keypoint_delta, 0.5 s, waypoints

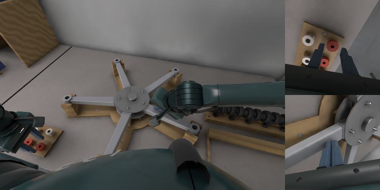R 59 425 305, -26 85 45, -80 -45 39, 2. L -377 468 180, 0 100 0, -9 0 -100, 37. Base. Head 15 49. Camera 527, 0 75 66, 100 0 0

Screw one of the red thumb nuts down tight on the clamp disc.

R500514502505503494498500498 L498531501506499499496499500 B500500500
